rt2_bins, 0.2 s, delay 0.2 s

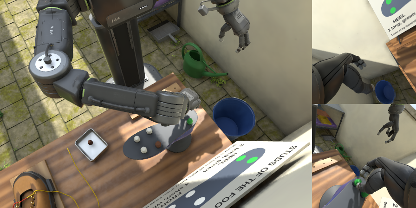R 536 -36 224, -1 0 -100, -31 95 0, 24, tips 12 21 104, 20 58 105, 6 58 105, -8 34 55, -18 33 50. L 450 207 285, 1 0 -100, -95 -32 0, 53, tips 13 -7 104, 20 -72 106, 5 -72 105, -8 -34 55, -18 -33 50. Base. Camera 762 -245 864, -39 20 -90, 52 86 -4

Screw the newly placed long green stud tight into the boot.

0 128 127 123 128 128 128 179 128 128 128 128 128 128 128 128 128 128 128 128 128 128 128 128 128 128 128 128 128 88 128 128 128 128 128 128 128 128 128 128 128 128 128 128 128 128 128 128
